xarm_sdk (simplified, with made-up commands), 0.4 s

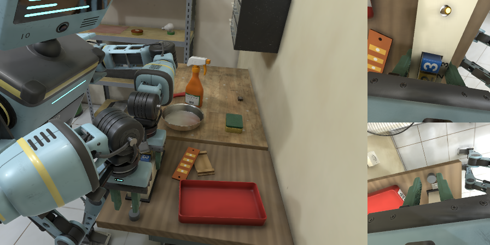R 469 -263 98, -1 0 -100, -100 -9 1, 31. L 443 -64 41, 0 0 -100, -100 -9 0, 58. Base. Camera 655 -587 563, -16 82 -55, 97 22 4
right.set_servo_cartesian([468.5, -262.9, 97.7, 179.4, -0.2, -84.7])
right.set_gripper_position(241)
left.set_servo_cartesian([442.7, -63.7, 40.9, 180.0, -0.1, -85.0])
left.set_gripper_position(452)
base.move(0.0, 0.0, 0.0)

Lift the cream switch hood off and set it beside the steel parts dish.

right.set_servo_cartesian([468.2, -262.8, 98.0, 179.3, -0.2, -84.7])
left.set_servo_cartesian([443.0, -63.9, 67.8, 180.0, -0.1, -85.0])
left.set_gripper_position(379)
base.move(0.1, 0.0, 0.0)
